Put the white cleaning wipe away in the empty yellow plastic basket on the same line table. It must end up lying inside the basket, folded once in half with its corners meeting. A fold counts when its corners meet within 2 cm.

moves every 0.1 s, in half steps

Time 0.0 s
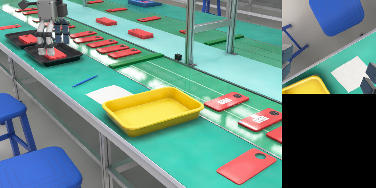C524 R431582528500600500517500599120e378457512

hold
R507510507500492500500
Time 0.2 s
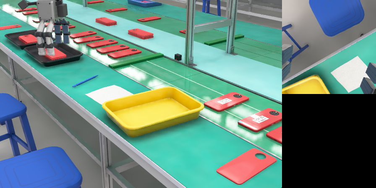C524 R431582528500600500517500599120e378457512

R520524516500478500500
R531538523500468500500
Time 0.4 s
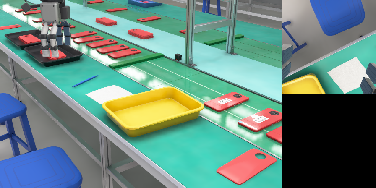C524 R434585530500600500508500600120e380459513

R535540524500464500500
R532538524500464500500
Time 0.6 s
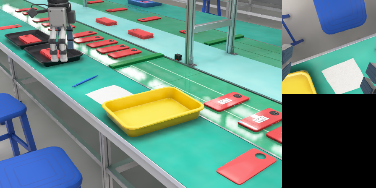C524 R437589532500600500495500600120e383464515

R533538526501464499500
R533540526501464499500
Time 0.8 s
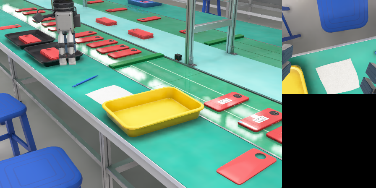C524 R441593535500600500482500598120e386468517

R532540524500466500500
R532538524500466500500
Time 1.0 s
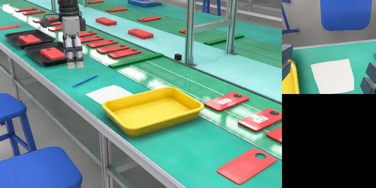C524 R444597537499600500470500596120e389473518

R533538526501464499500
R533538526501464499500
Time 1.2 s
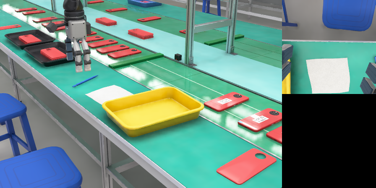C524 R447601540500600500458500591120e392478520

R532540524501464499500
R533540523499466499500
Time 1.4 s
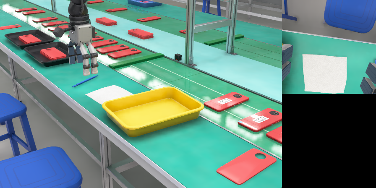C524 R450604542499600500450500586120e394483521

R535538524499466499500
R526528519501474499500
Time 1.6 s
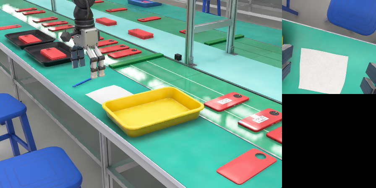C524 R454608545500600499438500578120e396489523

R512514511501486499500
R501504501
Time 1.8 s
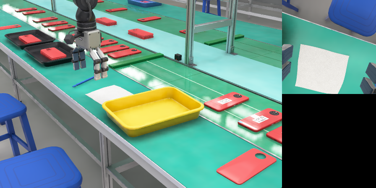C524 R455610545500600500435500576120e397491524

hold
hold
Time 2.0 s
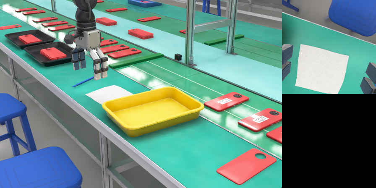C524 R455610545500600500435500576120e397491524

R515510511500500500489
R529522522500500500474
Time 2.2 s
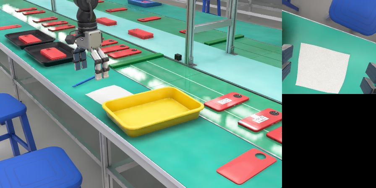C524 R456610546500600500435500576120e397492524

R536530528
R538530527500500500464
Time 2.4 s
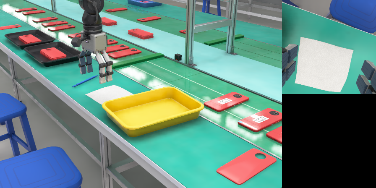C524 R459613549500600500435500576109e399499525

R535528524
R532532524501500499465
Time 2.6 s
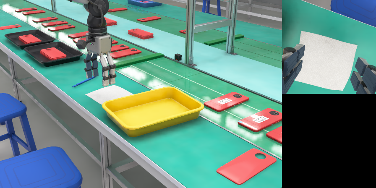C524 R464617552500600500435500576086e400506526

R531536523
R526540519500500500471
